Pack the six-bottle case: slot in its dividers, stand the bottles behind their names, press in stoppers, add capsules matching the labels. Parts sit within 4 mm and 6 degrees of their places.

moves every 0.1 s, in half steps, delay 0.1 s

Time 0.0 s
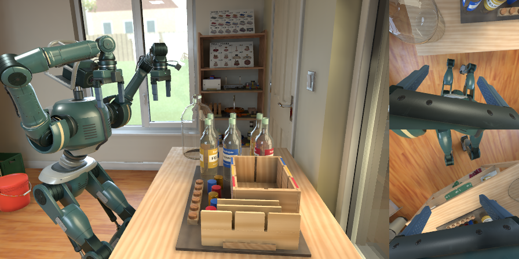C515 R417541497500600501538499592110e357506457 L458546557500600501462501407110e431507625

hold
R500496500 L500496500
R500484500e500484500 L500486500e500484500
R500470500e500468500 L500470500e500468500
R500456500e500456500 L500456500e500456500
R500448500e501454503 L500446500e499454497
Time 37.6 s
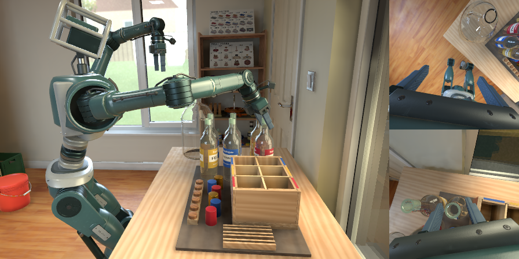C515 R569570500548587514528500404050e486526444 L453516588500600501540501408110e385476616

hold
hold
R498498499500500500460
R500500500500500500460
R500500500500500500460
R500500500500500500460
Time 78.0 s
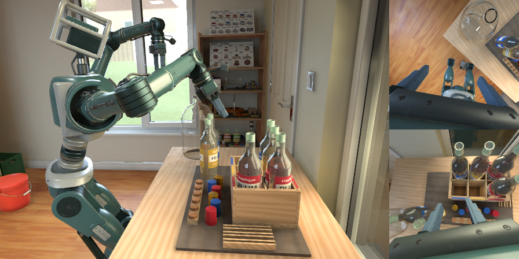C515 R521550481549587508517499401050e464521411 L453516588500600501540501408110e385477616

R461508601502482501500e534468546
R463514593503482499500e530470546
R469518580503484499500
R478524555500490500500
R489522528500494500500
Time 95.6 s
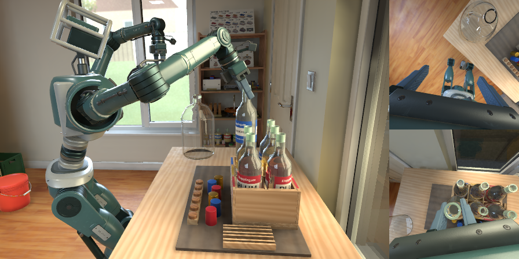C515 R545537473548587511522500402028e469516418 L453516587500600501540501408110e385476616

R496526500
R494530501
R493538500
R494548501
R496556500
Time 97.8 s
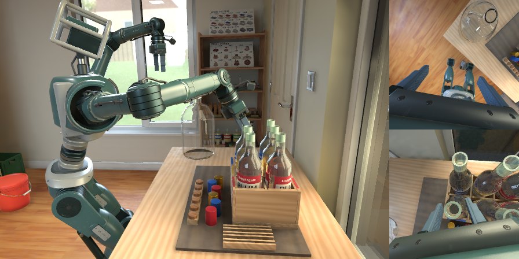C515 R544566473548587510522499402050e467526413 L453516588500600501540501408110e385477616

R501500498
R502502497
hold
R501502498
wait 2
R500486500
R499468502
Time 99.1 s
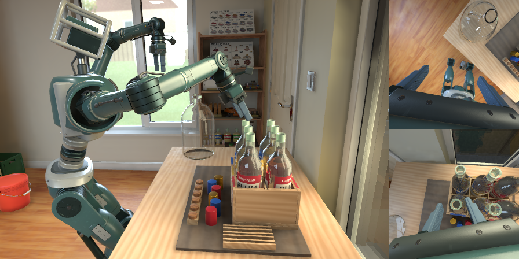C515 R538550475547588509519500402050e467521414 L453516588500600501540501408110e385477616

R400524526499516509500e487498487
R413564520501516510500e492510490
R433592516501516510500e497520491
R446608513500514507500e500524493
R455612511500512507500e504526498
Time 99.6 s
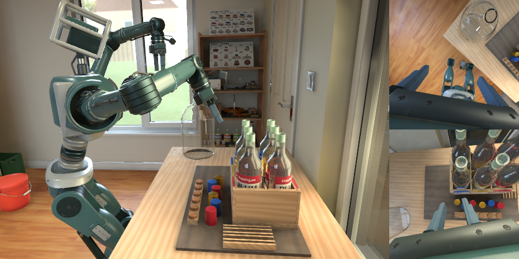C515 R517562480542591503505500400036e465524411 L453516588500600501540501408110e385477616

R460612510500510507500e508524503
R460612510500510507500e511524505
R460610510501510506500e513520509
R460610510501512506500
R463604509500510507500
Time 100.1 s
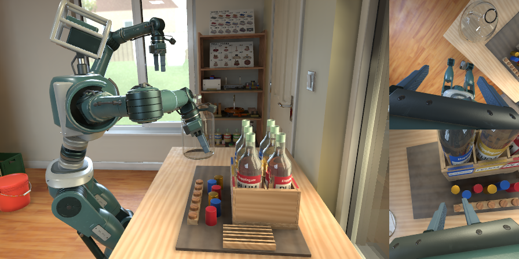C515 R507591483538592498495500400036e468530413 L453516588500600501540501408110e385477616

R466594509500510507500
R474570507501508506500
R483544504
R492520502
hold
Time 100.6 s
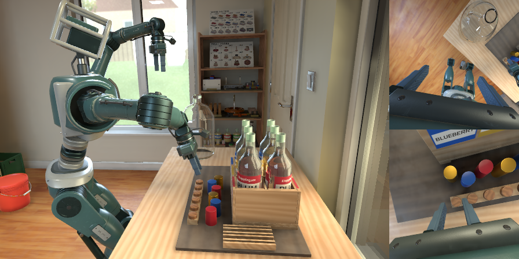C515 R500610485534594496489500401036e472534417 L453516588500600501540501408110e385477616

R500500500
hold
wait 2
R503510499
R505524496
R505538496
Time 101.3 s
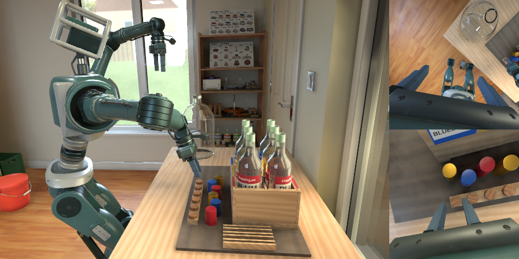C515 R500612485534594496489500401036e472535417 L453516588500600501540501408110e385477616

R507546497e510508511
R504540498
R500528500500502500500
R499514502
R499512502502500501463
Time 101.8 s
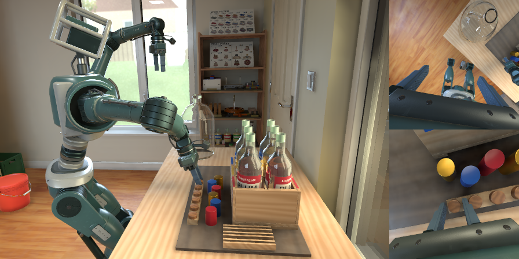C515 R501620484535594495488499401037e474537419 L452516588500600501540501408110e385476616

hold
R499512502
hold
hold
hold
R499498502
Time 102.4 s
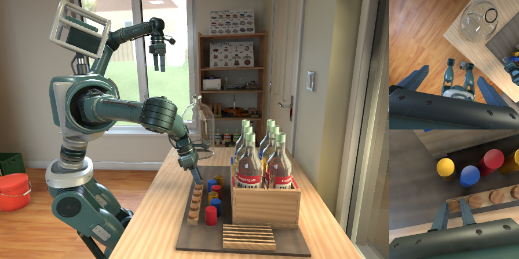C515 R501620484535594495489499401026e474537419 L452516588500600501540501408110e385477616

R500480500
R504446500
R508414498
R519396496498500499500
R530394494e484464487
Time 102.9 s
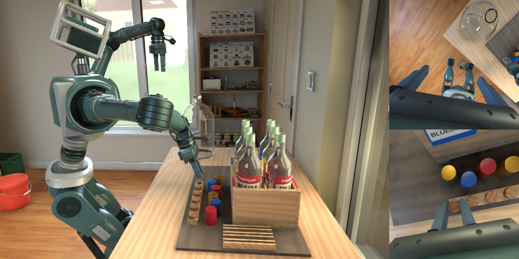C515 R502607484534594497489501401026e470533415 L453516588500600501540501408110e385477616

R536392492
R537392491
R537392491
R537392491498500499500
R539394492
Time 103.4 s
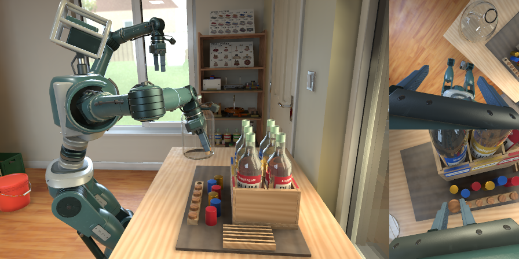C515 R511579482534594497489500401026e467525413 L453516588500600501540501408110e385477616

R541394491e503464514
R551398490e506460520
R563406488e510462525
R577420484
R590434479
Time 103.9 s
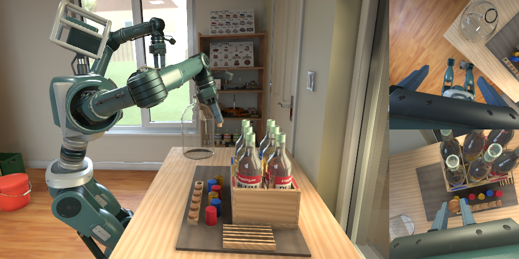C515 R524552479533594496489500401026e469516419 L453516588500600501540501408110e385477616

R601452477499500497500
R606468476
R605486478
R599498480
R575506484
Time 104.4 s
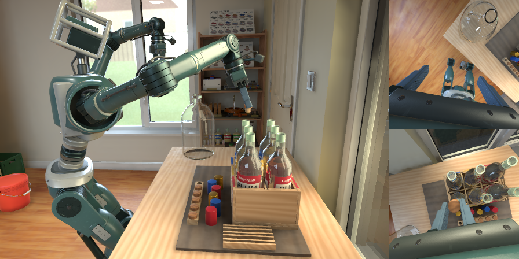C515 R550543473533594497489500401026e477513431 L453516588500600501540501408110e385477616

R548506488
R523504494
hold
hold
hold
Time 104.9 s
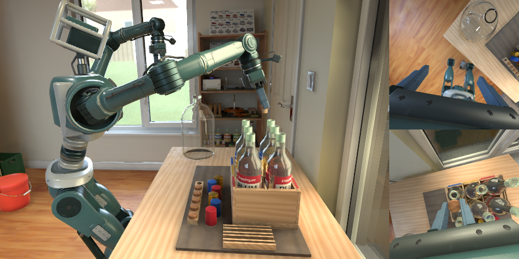C515 R558544471534594496489500401026e479513435 L453516588500600501540501408110e385477616

R508506498
R518510498
R526516500
R528518501
R520522499
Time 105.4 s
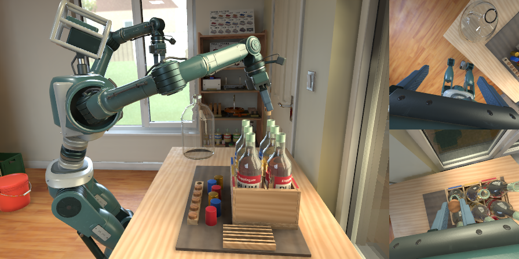C515 R563547471534594496489500401026e481514438 L453516588500600501540501408110e385477616

R508524498
R501524498
R500524500
R500524500
R500522500500500500511
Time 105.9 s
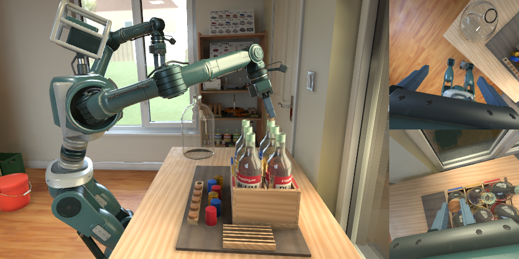C515 R564553471534594496489500401026e481517437 L453516588500600501540501408110e385477616

R500514500
hold
hold
R500498500
R500484500
R500472500
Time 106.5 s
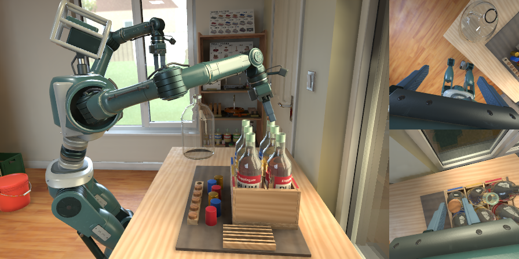C515 R564555470534594496489500401037e481517437 L453516588500600501540501408110e385477616

R504472500
R508482498500500500463
R506496499
R503504499
R500508500
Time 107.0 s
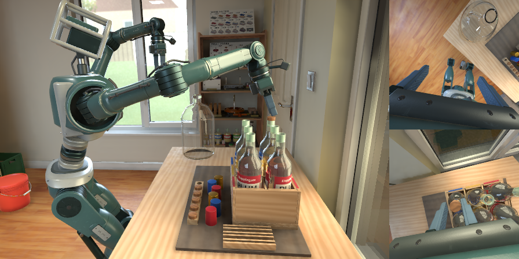C515 R565550470534594496489500401022e481516439 L453516588500600501540501408110e385477616

R500508500e498496499
R500508500
R500508500
R501518498
R503530499
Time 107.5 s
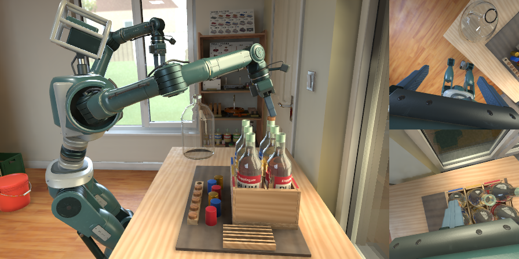C515 R565551470534594496489500401000e481516438 L453516588500600501540501408110e385477616

R504540498
R506550499
R506552499
R506548499
R503526499
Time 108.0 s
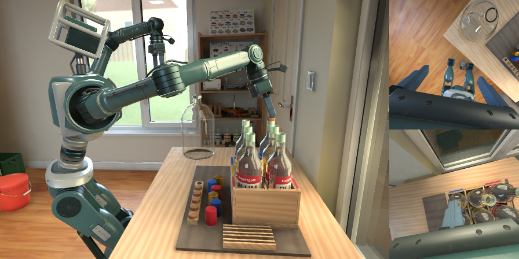C515 R565552470537593497489501401000e481516438 L452516588500600501540500408110e385477616

R500504500498500506532
R496496500
R491492499501500503533
hold
R496496502500500500500
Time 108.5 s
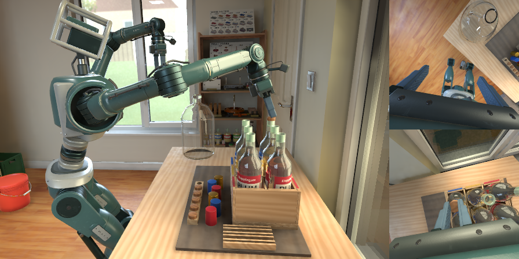C515 R564551470534594496489500401026e481515438 L453516588500600501540501408110e385477615

hold
R500504500
R500512500
R500520500
R500518500
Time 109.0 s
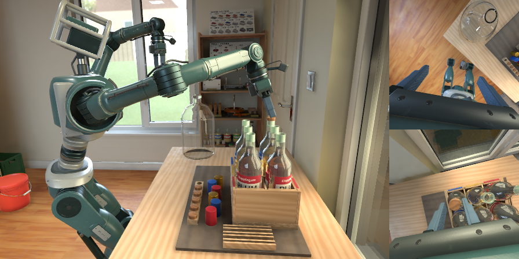C515 R564552471534594496489500401037e481516437 L453516588500600501540501408110e385477615

R501512498
hold
R500502500
R500500500500500500463
hold
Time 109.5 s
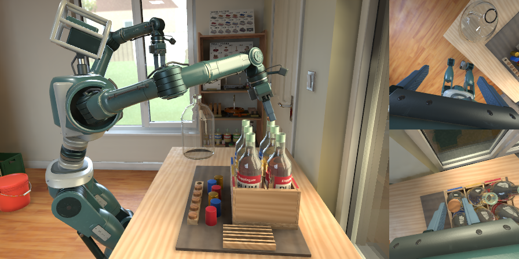C515 R564554470534594496489500401036e481517437 L453516588500600501540501408110e385477615

R500500500
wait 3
R500498500
R497494501
R497490501
R497488501
